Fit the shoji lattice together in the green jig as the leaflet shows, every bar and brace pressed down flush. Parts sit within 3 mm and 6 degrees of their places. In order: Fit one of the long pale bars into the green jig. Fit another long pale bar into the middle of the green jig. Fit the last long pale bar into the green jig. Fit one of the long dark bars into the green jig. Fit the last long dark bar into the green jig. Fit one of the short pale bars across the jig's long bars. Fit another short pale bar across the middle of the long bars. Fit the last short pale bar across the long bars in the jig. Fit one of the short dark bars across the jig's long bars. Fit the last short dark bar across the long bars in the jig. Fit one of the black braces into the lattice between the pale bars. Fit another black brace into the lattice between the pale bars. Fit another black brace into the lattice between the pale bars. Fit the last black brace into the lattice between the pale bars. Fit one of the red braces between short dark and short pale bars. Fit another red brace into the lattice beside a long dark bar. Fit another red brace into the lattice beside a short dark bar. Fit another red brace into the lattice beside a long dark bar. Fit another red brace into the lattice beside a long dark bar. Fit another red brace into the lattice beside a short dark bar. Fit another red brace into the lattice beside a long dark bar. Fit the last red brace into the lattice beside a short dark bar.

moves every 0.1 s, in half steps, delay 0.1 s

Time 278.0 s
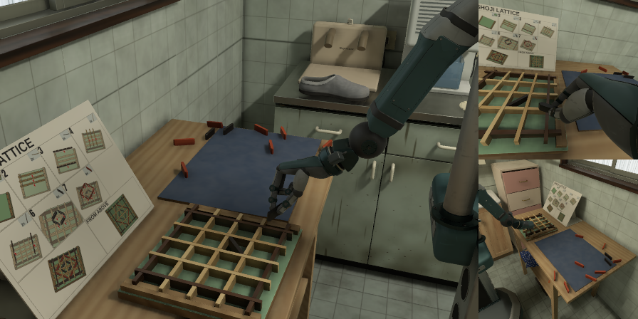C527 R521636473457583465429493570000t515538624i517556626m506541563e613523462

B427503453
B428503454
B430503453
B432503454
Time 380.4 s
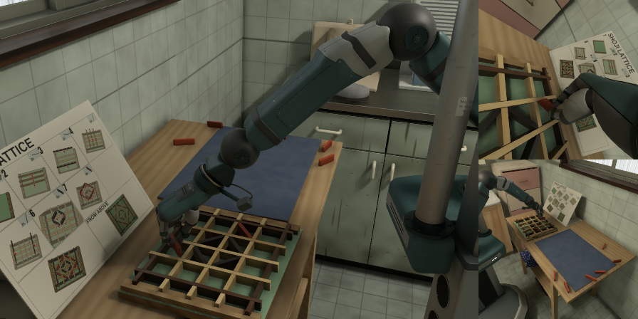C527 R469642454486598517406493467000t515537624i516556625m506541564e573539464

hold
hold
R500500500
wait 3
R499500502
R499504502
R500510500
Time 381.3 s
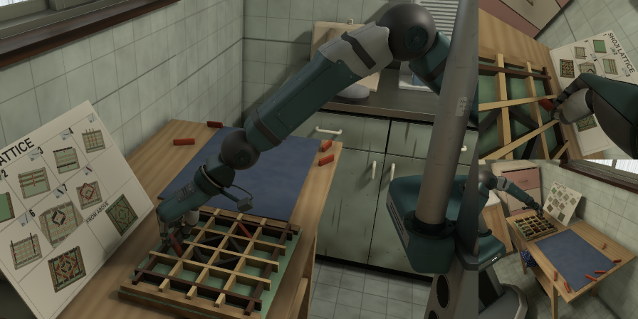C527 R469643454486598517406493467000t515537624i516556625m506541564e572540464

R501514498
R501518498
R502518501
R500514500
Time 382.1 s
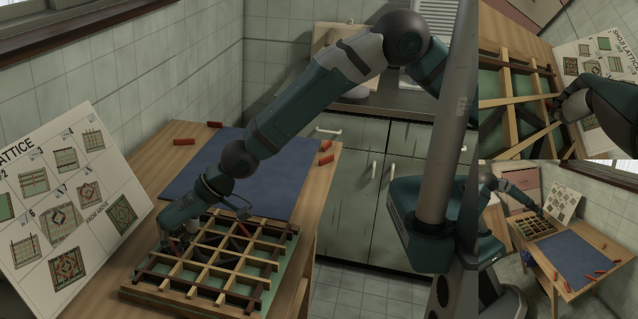C527 R469647454486598517406493467000t515537624i516556625m506541564e571542464

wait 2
Rt501504499i501496499
Rt499500500i500499500
Rt500498500i500502500
Rt500496500i499504500
hold
Ri499503500
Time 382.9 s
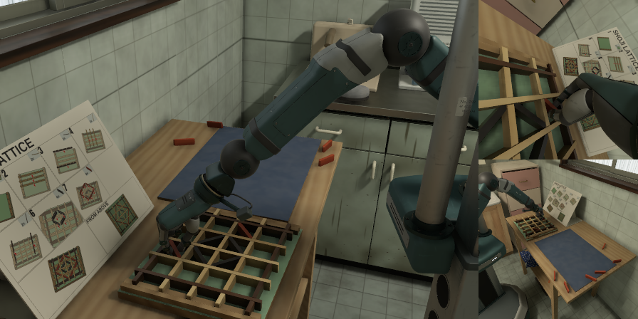C527 R469647454486598517406493467001t515534624i516559625m506541564e571542464

Rt500498500i500503500m500501504
Rm501500504
Rm500502506
Rm500501505
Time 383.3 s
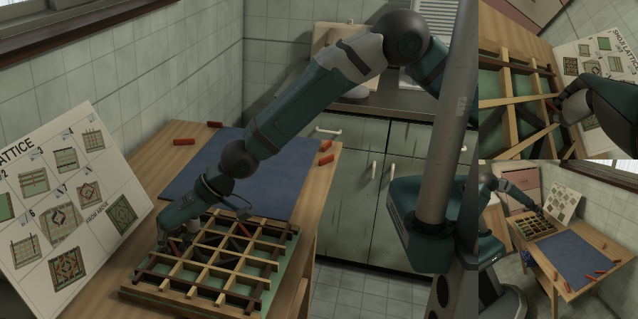C527 R469647454486598517406493467005t515532624i516562625m506541568e571542464

R502494501
R502486501m500500502
R503472500m500500502
R506456499
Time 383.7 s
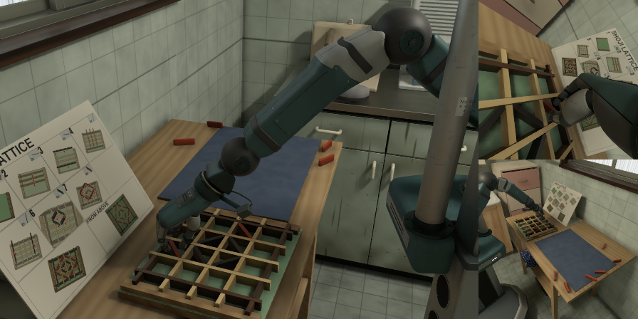C527 R469644454486598517406493467005t515532624i516562625m506542572e572540464

R526454503502498501500m500501502
R561468507
R587484510503498500500
R598494511503496500500m500501501
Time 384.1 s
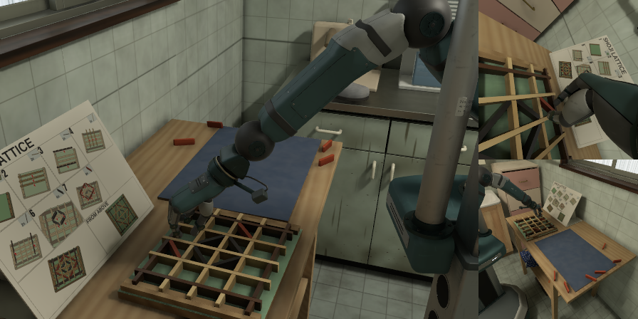C527 R481637455485597518406492466006t515532624i516562625m506543573e582531465

R600500512503496500500
R600502512503498500500
R600502512503498500500
R597500510503496500500
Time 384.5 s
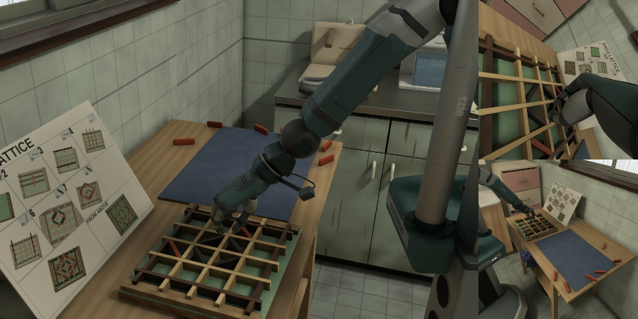C527 R502637457483597520407492463006t515532624i516562625m506544574e595522466

R579500509
R556502506501498498500
R532502505
hold
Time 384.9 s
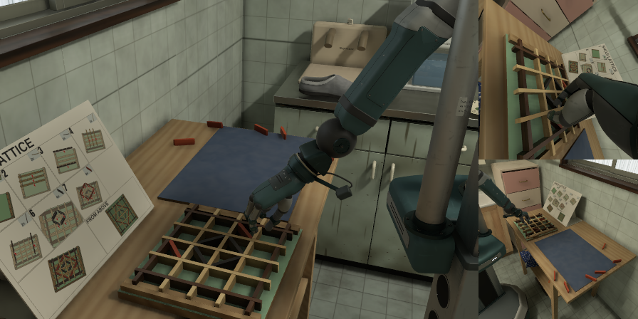C527 R515637459483596521408492462006t515532624i516562625m506544574e603518467

hold
hold
hold
B500500499
B504500493
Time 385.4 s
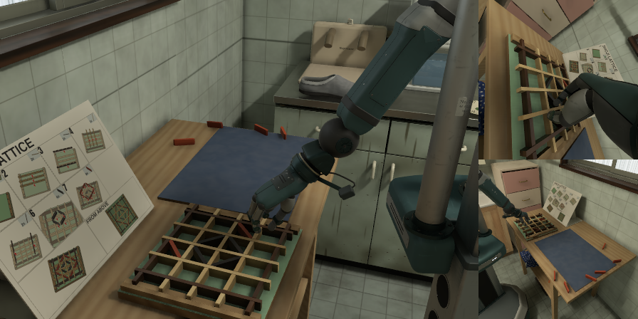C527 R515637459484596521408493462006t515532624i516562625m506544574e603518467

B511500482
R500500503500500500500 B520499469
R502500504 B528499456
B535498446
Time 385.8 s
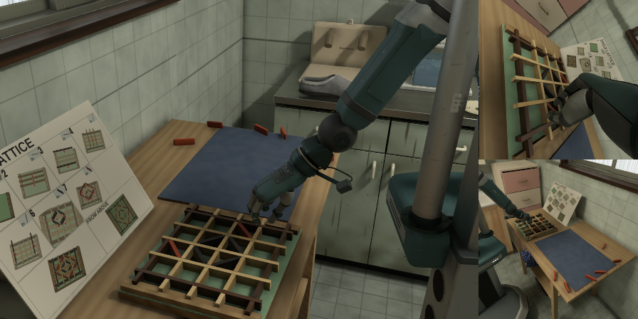C527 R516637472485596522406493468006t515532624i516562625m506544574e605518477

B540498437
R500498503 B545497430
B549496425
B551496421
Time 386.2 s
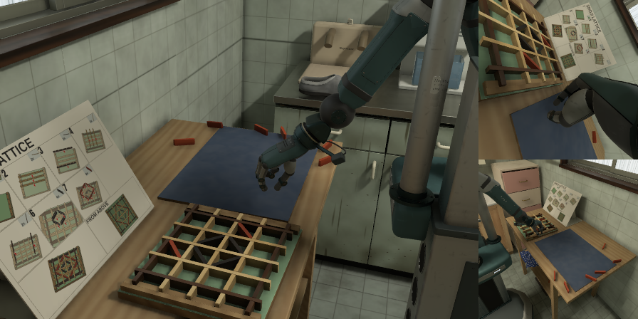C527 R524637512490596525401493486006t515532624i516562625m506544574e613518501

B551496422
B551496423
B549496427
B545496432
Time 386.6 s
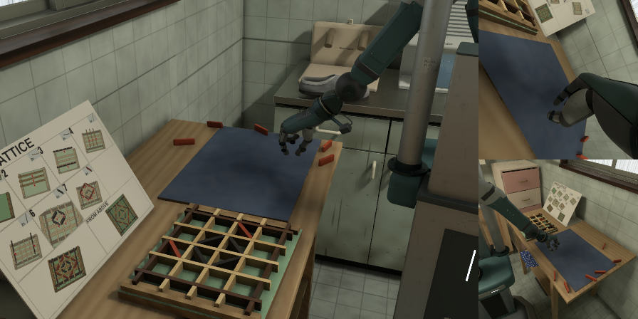C527 R544637558496596527401493509006t515532624i516562625m506544574e627518527

B541497440
R500500497 B535498451
B528498461
B520498470
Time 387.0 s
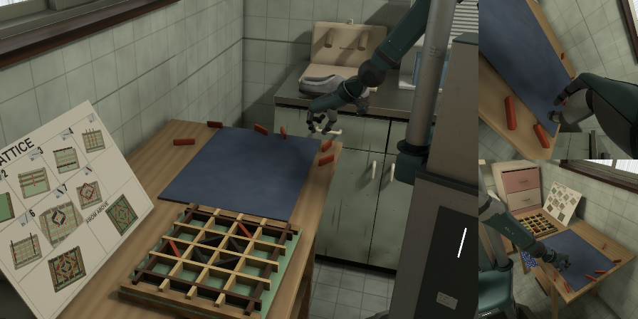C527 R565637589500596527404493526006t515532624i516562625m506544574e641518542

B512499483
R498500499
hold
hold
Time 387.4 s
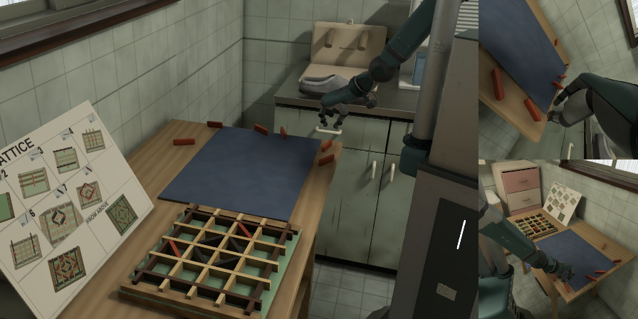C527 R571637596501596527405493530006t515532624i516562625m506544574e644518545

hold
hold
hold
hold
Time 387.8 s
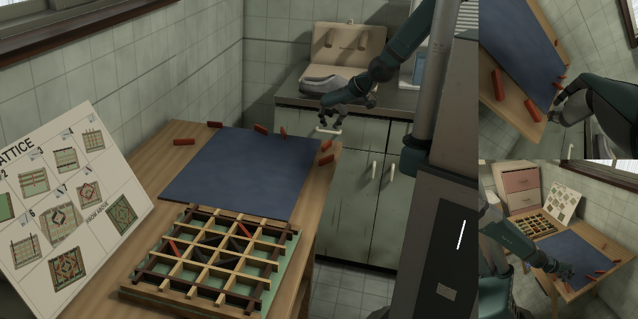C527 R571637596501596527405493530006t515532624i516562625m506544574e644518545

hold
hold
R498516499
R500532497
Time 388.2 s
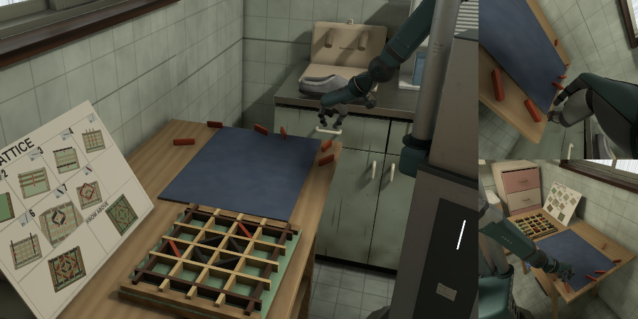C527 R571639596501596527405493531006t515532624i516562625m506544574e643519545

R497546498
R498552496
R498546496500500500500
R500534497
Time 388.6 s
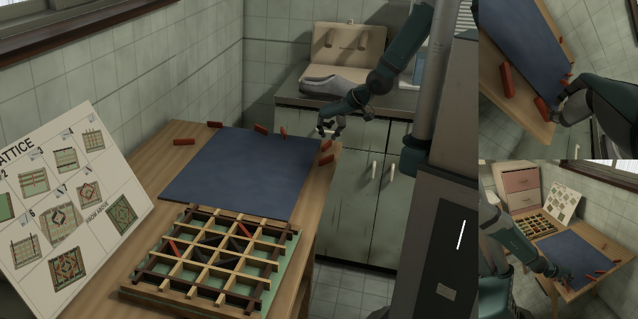C527 R571649595501596526405493530006t515532624i516562625m506544574e636523550

R500522500
R500514500
R500508500
hold
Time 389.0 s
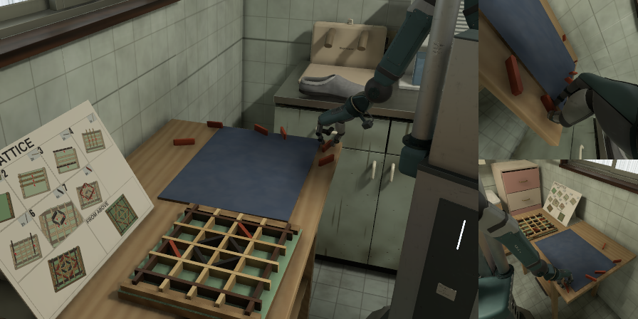C527 R571652595501596526405493530006t515532624i516562625m506544574e633525552

hold
Rt500503500i500495500
hold
Rt500503500i500495500
Rt500503500i501495500
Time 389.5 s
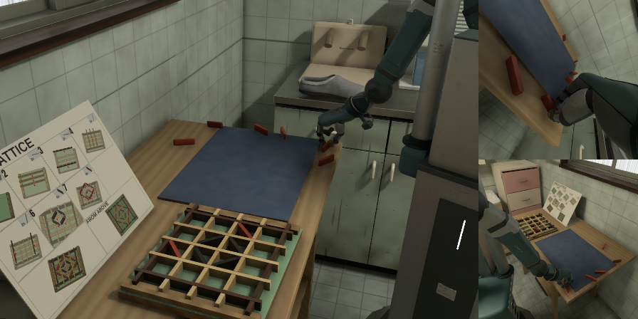C527 R571652595501596526405493530002t515534624i516558626m506544574e633525552

Rt500503500i501495500
Rt500501500
Rt500502499i500496498
Rt501507498i501493497m500500497
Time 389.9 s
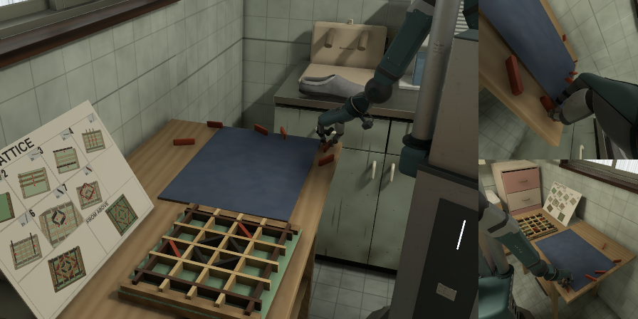C527 R571652595501596526405493530000t515535624i516555626m506544574e633525552

Rt501510497i501492496
R500490500m500500497
R501480498i501492497m500500497
R501462498m500500497
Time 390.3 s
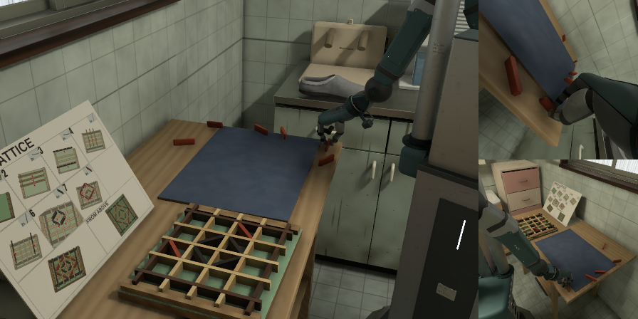C527 R571651595501596526405493530000t515536624i516554625m506544571e633525552

R497448500m500500497
R478436508498500499500m500500497
R457438519
R432460531497500500500m500500497
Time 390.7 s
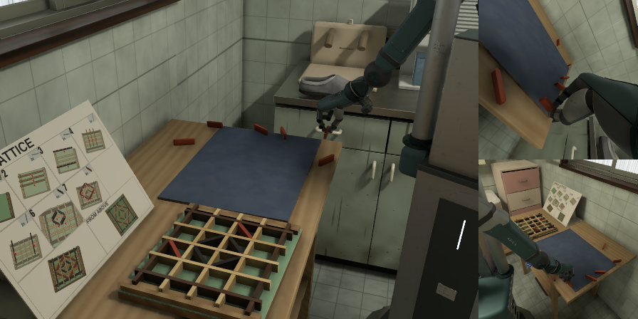C527 R566638597501597526405493530000t515536624i516554625m506544567e640520547

R415486537496500502500
R405500540t502509497m500500497
R405500540498500503500
R411500539498502503500
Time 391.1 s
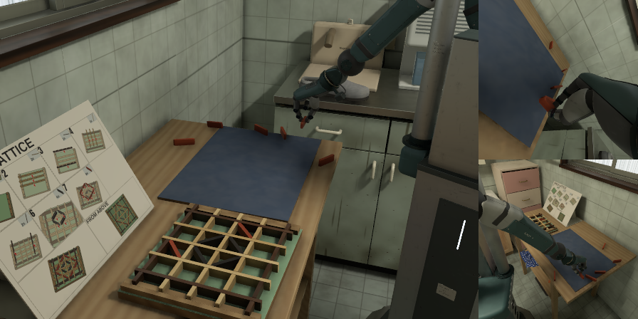C527 R547636606501597523405494531000t515536624i516554625m506544564e630527552

R416500536498502503500m500501499
R436500526
R460500515499500502500
R482498506
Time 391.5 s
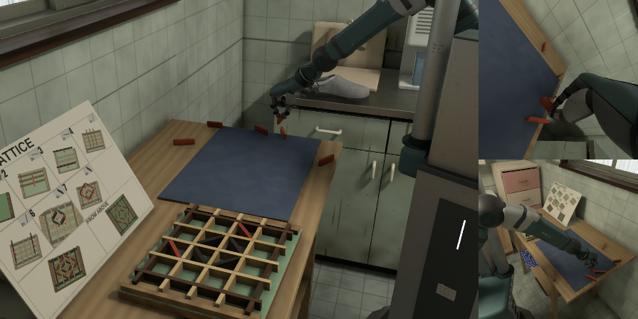C527 R534636611500598521405493532000t515536624i516554625m506545563e623533556

R494500501
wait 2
Rm499498499
hold
Rm499498499
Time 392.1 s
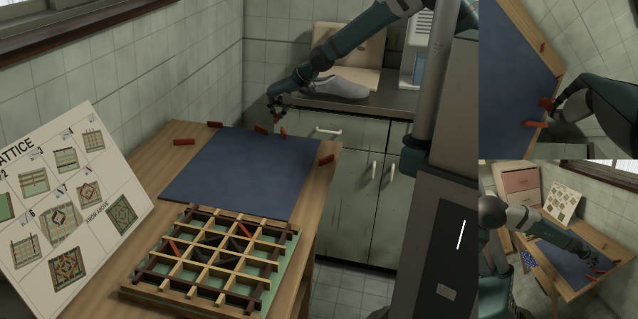C527 R532636612500598521405493532000t515536624i516554625m506545563e621534557

Rm500498500
hold
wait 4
R502500501 B499500503
B495500511
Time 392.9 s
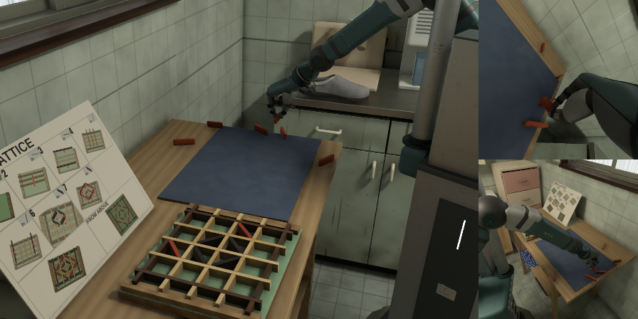C527 R532636612500598521405493532000t515536624i516554625m506542563e621534557

B490500520
R497500498 B484500528
B478499537
B473499545
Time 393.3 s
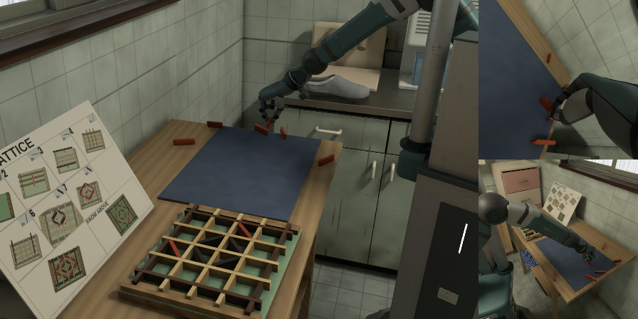C527 R523636600498598521403493525000t515536624i516554625m506542563e616534551

R500498497 B469499551
R501498498 B466499558
B463499565
R500500497 B461498571
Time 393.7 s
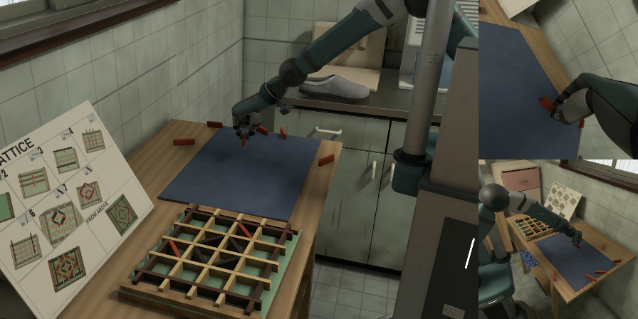C527 R503636565495598520401493508000t515536624i516554625m506542563e602534533

B460498575
B459498576
B460498575
B461498574
